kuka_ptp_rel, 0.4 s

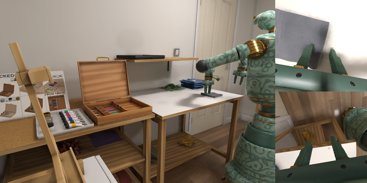R joints 84 61 -99 129 94 -91 8, 380 -247 97, 11 0 -99, -99 1 -11, 46. L joints 71 35 -88 103 96 -97 -81, 434 136 36, 0 -3 -100, 0 100 -3, 42. Torso joints 334. Base. Camera -501 1449 397, 83 -51 -23, -52 -85 0

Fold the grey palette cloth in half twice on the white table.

L: PTP_REL {A1 -2.15, A2 -0.02, A3 0.60, A4 -1.29, A5 -2.34, A6 2.92, A7 -2.45}
